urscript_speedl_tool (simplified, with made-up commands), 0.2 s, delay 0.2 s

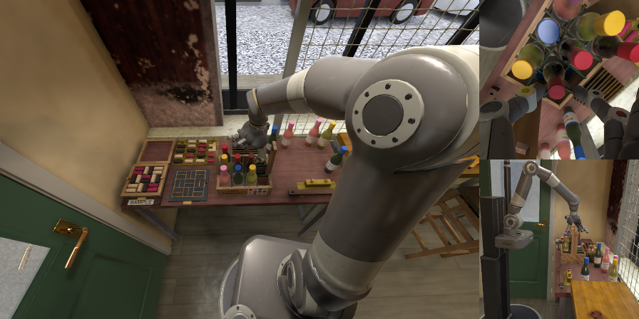R 50 594 474, -6 100 8, -60 -10 80, 42, tips 0 -34 176, 30 120 161, 0 31 178, -30 124 158. Base. Camera 1664, 0 80 60, 100 0 0

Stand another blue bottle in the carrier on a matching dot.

speedl(in_tool([-0.093, 0.154, -0.064, -0.02, 0.00, -0.08]), a=5)
rq_move(185)
set_thumb([0.000, 0.000, 0.000])
set_index([0.000, 0.005, -0.006])
set_middle([0.000, 0.000, 0.000])
set_ring([0.000, 0.004, -0.005])
set_base([0.000, 0.000, 0.00])
